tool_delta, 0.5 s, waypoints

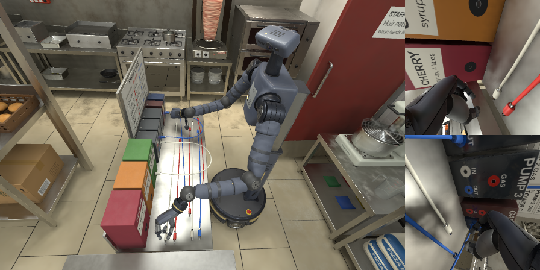R -148 929 1147, -3 68 73, -100 0 -4, 10, tips 16 30 124, 16 64 126, 7 44 74, -10 40 66, -22 39 60. L -116 929 288, 3 68 -73, 100 0 4, 9, tips 15 -30 124, 15 -65 125, 6 -43 74, -10 -41 66, -21 -39 60. Base. Camera 1002, 4 70 72, 100 -6 0

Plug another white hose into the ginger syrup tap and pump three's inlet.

R539500516500500500499t500500500i500500500m500499500r500500500l500500500 L538500517500500500499t500500500i500500500m500500500r500500500l501500499 B500500500
